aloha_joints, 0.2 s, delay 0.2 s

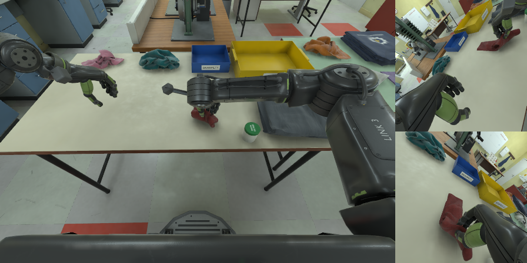R joints 89 17 -99 100 50 -89 103, 510 -21 63, 1 -1 -100, 96 -28 2, 3, tips 17 41 123, 22 59 125, 4 59 125, -13 54 122, -28 56 110. L joints 75 71 -65 104 88 -65 -1, 496 314 152, 0 0 -100, -85 53 0, 40, tips 15 -20 124, 21 -74 125, 4 -74 125, -13 -75 122, -27 -77 109. Torso joints 335. Base. Head 0 54. Camera 95 2 514, 59 0 -81, 0 -100 0
[1.310, 1.236, -1.130, 1.810, 1.534, -1.137, -0.011, 0.41, 0.015, -0.020, 0.124, 0.021, -0.074, 0.125, 0.004, -0.074, 0.125, -0.013, -0.075, 0.122, -0.027, -0.077, 0.109, 1.554, 0.290, -1.730, 1.746, 0.874, -1.557, 1.804, 0.03, 0.017, 0.041, 0.123, 0.022, 0.059, 0.125, 0.004, 0.059, 0.125, -0.013, 0.054, 0.122, -0.028, 0.056, 0.110, 0.335, 0.000, 0.000, 0.000, 0.001, 0.943]

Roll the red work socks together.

[1.310, 1.237, -1.130, 1.810, 1.535, -1.137, -0.011, 0.42, 0.015, -0.020, 0.124, 0.021, -0.074, 0.125, 0.004, -0.074, 0.125, -0.012, -0.075, 0.122, -0.027, -0.077, 0.109, 1.557, 0.307, -1.627, 1.511, 1.137, -1.423, 1.405, 0.00, 0.017, 0.052, 0.118, 0.021, 0.050, 0.122, 0.004, 0.055, 0.123, -0.013, 0.054, 0.122, -0.028, 0.056, 0.110, 0.335, 0.000, 0.000, 0.000, 0.001, 0.943]
